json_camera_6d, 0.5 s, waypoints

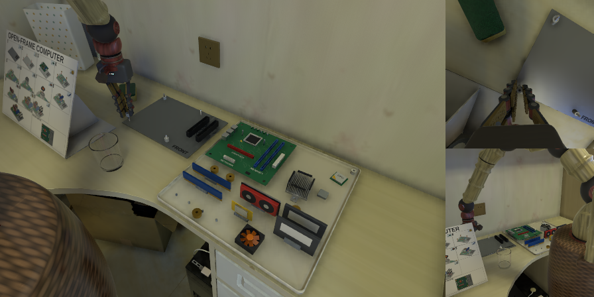R -333 -133 950, 0 74 67, 99 8 -9, 12. Base. Camera 1379, 0 -73 -68
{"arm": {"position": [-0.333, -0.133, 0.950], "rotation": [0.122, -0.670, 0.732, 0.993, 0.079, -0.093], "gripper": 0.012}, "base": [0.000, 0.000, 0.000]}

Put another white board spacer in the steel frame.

{"arm": {"position": [-0.333, -0.124, 0.959], "rotation": [0.122, -0.671, 0.731, 0.993, 0.080, -0.092], "gripper": 0.009}, "base": [0.000, 0.000, 0.000]}
